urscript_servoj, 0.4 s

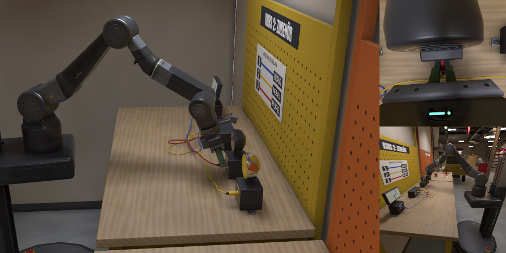R joints 24 57 61 8 43 -22, 683 -324 49, 34 -4 -94, -13 -99 0, 12. Torso joints 475. Base. Camera 251 -1690 744, 21 91 -37, 98 -22 1
servoj([0.4198, 0.9977, 1.0568, 0.1460, 0.7538, -0.3815])
rq_move(228)
set_torso([0.475])
set_base([0.000, 0.000, 0.0000])

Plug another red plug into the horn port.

servoj([0.4200, 0.9963, 1.0599, 0.1469, 0.7531, -0.3822])
rq_move(184)
